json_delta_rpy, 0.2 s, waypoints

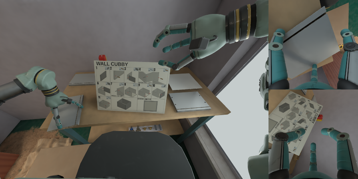R 405 -87 1177, 50 69 -52, 71 3 71, 50, tips 0 -33 146, 29 17 147, -29 17 147. L 362 403 831, -21 -4 -98, -94 -27 21, 142, tips 0 84 146, 74 -43 146, -78 -38 145. Base. Head 1 45. Camera 103 -1 1300, 71 2 -71, 2 -100 0

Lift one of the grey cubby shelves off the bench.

{"right": {"position": {"x": 1.7, "y": 1.3, "z": -0.4}, "rotation": {"roll": -0.2, "pitch": 0.1, "yaw": 0.0}, "thumb": {"thumb_x": 0.0, "thumb_y": -0.4, "thumb_z": 0.2}, "index": {"index_x": -0.3, "index_y": 0.4, "index_z": 0.1}, "middle": {"middle_x": 0.3, "middle_y": 0.4, "middle_z": 0.1}}, "left": {"position": {"x": 0.4, "y": 0.7, "z": -11.8}, "rotation": {"roll": -1.4, "pitch": 0.7, "yaw": -0.5}, "thumb": {"thumb_x": 0.0, "thumb_y": 18.7, "thumb_z": -13.4}, "index": {"index_x": 14.5, "index_y": -12.3, "index_z": -14.1}, "middle": {"middle_x": -9.6, "middle_y": -19.7, "middle_z": -14.2}}, "base": {"forward": 0.1, "left": 0.0, "turn_left": 0.0}}
